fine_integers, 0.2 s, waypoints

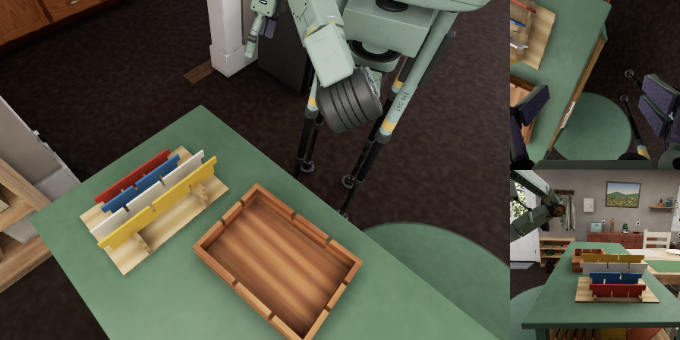R 349 -273 1136, 16 -15 -98, -98 -11 -14, 111. Camera 986 11 1620, -50 -22 -84, -42 91 1
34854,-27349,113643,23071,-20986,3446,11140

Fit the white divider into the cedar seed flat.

38772,-28231,112743,23899,-19455,3876,9646
